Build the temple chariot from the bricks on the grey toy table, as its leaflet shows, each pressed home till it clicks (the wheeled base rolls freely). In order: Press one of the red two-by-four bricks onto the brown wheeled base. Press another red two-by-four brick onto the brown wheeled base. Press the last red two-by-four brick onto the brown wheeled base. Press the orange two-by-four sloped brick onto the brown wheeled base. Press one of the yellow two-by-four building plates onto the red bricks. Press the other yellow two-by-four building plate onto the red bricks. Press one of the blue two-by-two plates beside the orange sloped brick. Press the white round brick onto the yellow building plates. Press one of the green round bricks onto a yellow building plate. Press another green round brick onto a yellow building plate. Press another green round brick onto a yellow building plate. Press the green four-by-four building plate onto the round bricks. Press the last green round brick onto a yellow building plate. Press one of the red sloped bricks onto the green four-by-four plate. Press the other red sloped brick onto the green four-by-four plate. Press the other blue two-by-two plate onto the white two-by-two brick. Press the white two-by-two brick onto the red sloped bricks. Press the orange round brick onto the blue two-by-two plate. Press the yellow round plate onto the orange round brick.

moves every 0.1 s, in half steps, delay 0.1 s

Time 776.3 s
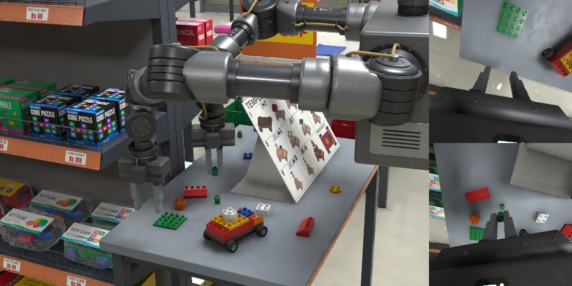C522 R494674628500600500600500500014e529581673 L455674581500600500594500466043e479578531

R519482388500504500500
R526484389500504500500e482488415 L500500500
R532486393500504500500e487474411
R530492405500504500500
R527498419500504500500
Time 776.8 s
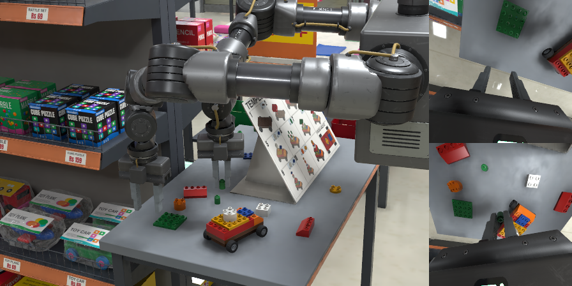C522 R500670600500600500600500496014e523576652 L455674581500600500594500466043e479578531

R518510442
R512518463498502501500
R506514483
hold
hold
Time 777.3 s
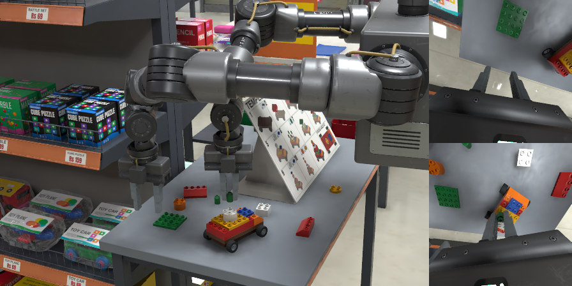C522 R503673589500600500600500494014e522578641 L455674581500600500594500466043e479578531

R500500500
hold
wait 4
R502518499
R502536499
R502536499
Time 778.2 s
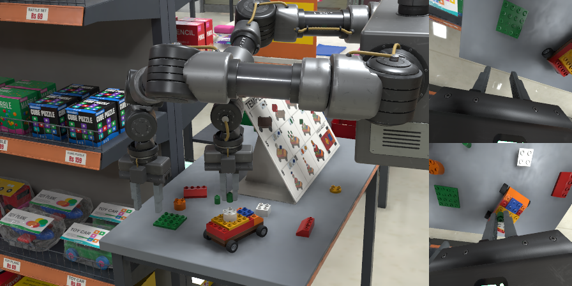C522 R503674589499600500600501494014e522579641 L455673581500600500594500466043e479578531

R500518500
R501508502
R501508502
R500510500
R500514500
